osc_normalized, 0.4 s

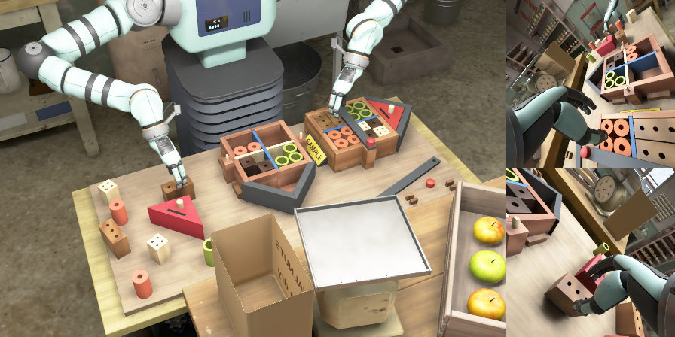R 445 -288 103, 0 0 -100, 99 11 0, 45, tips 12 10 105, 20 68 105, 6 68 105. L 456 161 179, 0 -1 -100, -63 78 0, 39, tips 13 -13 105, 20 -65 105, 5 -65 105. Base. Camera 1480 -458 1107, -68 25 -69, 38 93 -4

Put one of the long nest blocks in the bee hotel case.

[-0.007, 0.001, -0.035, 0.000, 0.000, 0.000, -0.12, 0.000, 0.000, 0.000, 0.000, 0.000, 0.000, 0.000, 0.000, 0.000, 0.000, 0.000, 0.000, 0.000, 0.000, 0.000, 0.03, 0.000, 0.000, 0.000, 0.000, 0.000, 0.000, 0.000, 0.000, 0.000, 0.000, 0.000, 0.000]
